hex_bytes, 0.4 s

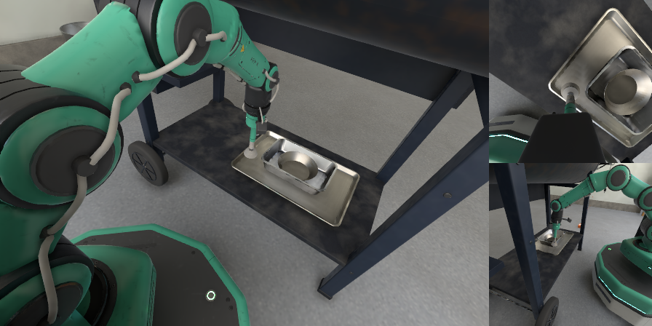R 74 493 543, 4 100 8, 98 -5 18, 40. Camera 770, 8 70 71, 99 -11 0

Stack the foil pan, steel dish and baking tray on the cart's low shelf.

853845A2A800800800000
